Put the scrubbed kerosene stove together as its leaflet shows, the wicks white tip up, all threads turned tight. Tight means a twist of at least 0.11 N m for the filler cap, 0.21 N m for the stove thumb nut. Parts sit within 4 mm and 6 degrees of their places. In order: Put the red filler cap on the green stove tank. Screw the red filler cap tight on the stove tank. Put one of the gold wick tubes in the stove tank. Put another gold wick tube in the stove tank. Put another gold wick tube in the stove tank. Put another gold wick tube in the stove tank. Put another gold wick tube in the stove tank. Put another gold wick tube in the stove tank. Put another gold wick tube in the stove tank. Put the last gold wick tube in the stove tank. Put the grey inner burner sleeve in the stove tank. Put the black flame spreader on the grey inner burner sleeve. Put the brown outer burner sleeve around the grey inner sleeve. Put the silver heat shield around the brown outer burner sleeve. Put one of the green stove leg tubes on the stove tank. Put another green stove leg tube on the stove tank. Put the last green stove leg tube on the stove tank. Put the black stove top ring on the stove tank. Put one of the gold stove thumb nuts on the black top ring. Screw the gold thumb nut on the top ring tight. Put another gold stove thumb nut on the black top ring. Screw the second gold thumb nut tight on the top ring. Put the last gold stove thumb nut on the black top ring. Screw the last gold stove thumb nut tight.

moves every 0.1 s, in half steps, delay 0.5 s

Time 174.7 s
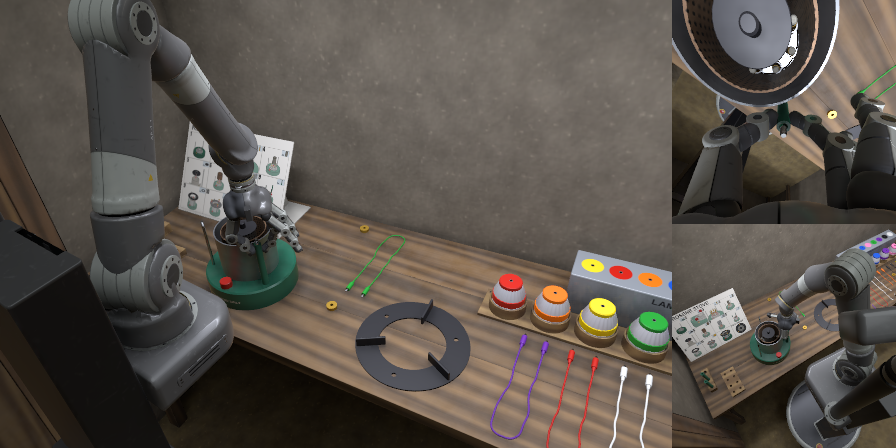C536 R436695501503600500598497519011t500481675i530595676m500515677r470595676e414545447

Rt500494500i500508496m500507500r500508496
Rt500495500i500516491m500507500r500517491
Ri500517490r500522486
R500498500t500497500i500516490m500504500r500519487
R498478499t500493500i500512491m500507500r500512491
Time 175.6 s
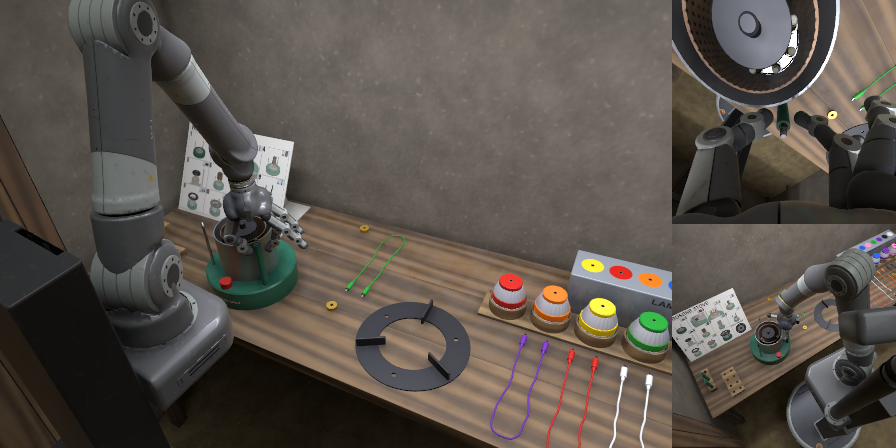C536 R436695501503600500598497519028t500473675i530611667m500525678r470613666e414546447

R430470554499502502500i500501499
R417486563r500505496
R414494564499502502500
R415500562r500502498
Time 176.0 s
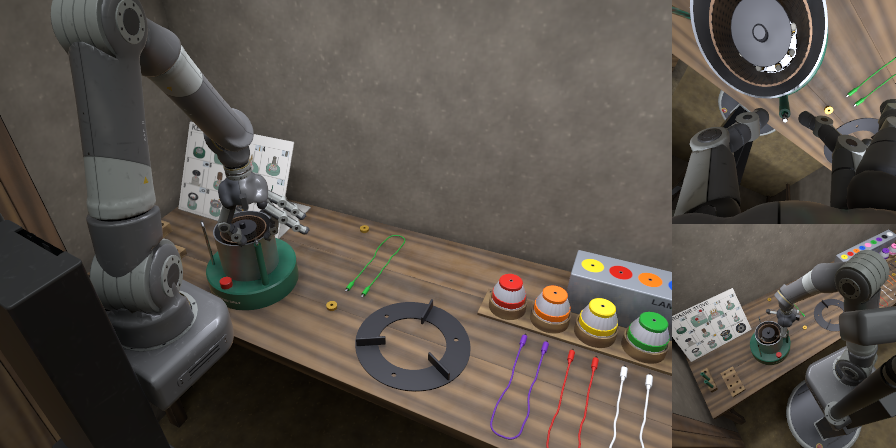C536 R434685502503600501598497519041t500467676i530623658m500531678r470620661e412543439

R417504563502502501500
R417508563
R417510563500502500500
R415512562
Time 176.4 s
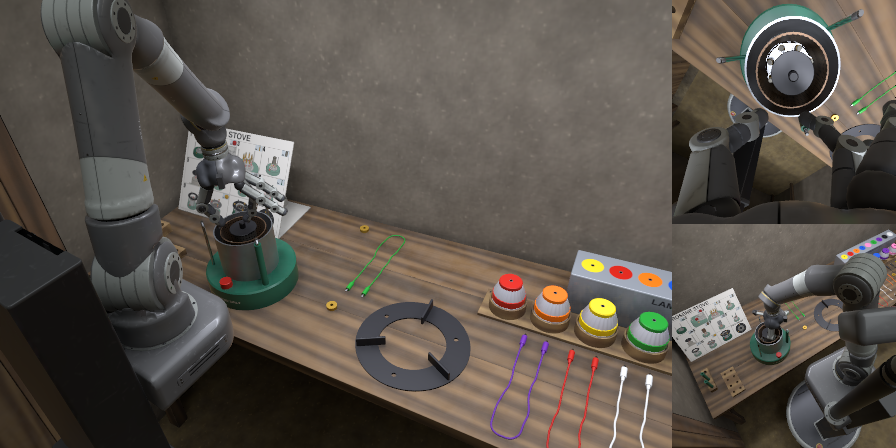C536 R419678513502600500598498518042t500466676i530624657m500531678r470624658e409542439

R415512562501502503500
R415514562
R417514561502502501500
R417516561502502501500
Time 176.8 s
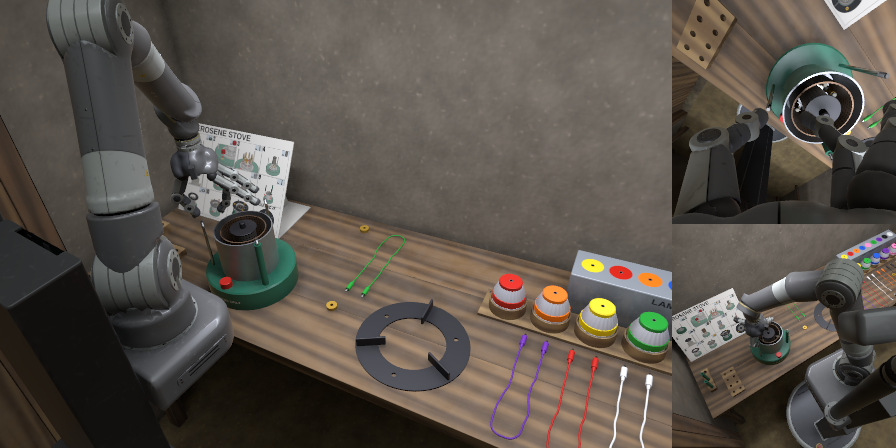C536 R400679527502600500599498516042t500466676i530624657m500531678r470624657e404546449

R417518563
R417520561502502501500
R417522561
R417524561503502504500
